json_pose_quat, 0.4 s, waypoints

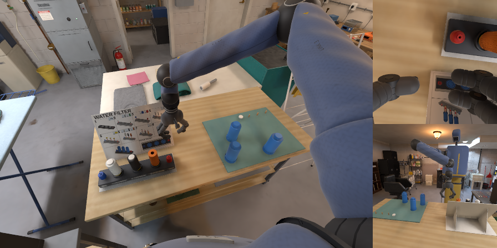R 677 -33 196, 0 1 -100, -18 98 1, 39, tips 0 -32 159, 15 30 160, -15 30 161. Head -9 48. Camera 136 -17 876, 66 -11 -74, -16 -99 0
{"arm": {"position": [0.677, -0.033, 0.196], "rotation": [0.002, -0.092, 0.996, 0.003], "gripper": 0.039, "thumb": [0.000, -0.032, 0.159], "index": [0.015, 0.030, 0.160], "middle": [-0.015, 0.030, 0.161]}, "head": [-0.161, 0.835]}

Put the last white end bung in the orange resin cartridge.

{"arm": {"position": [0.734, -0.171, 0.177], "rotation": [0.001, -0.126, 0.992, 0.003], "index": [0.015, 0.029, 0.160]}, "head": [-0.160, 0.833]}
